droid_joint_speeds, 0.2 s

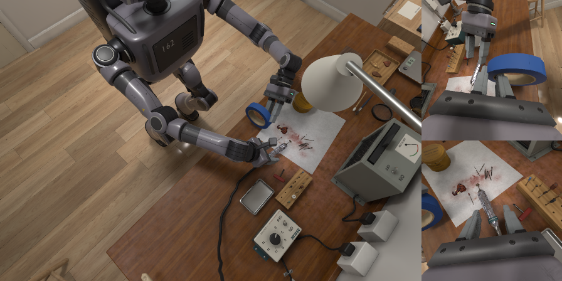R joints 74 3 -35 36 -113 69 -51, 691 -52 52, 37 63 -69, 90 -44 8, 50. L joints 66 19 -43 74 81 -68 115, 601 33 104, 30 -76 -57, -89 0 -47, 21. Torso joints 211. Camera 738 -443 913, -27 29 -92, 72 69 1

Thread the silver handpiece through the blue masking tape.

[-0.02, -0.02, -0.01, -0.07, 0.01, -0.05, -0.05, 0.46, 0.00, 0.00, 0.00, 0.00, 0.00, 0.00, 0.00, 0.87, 0.000]
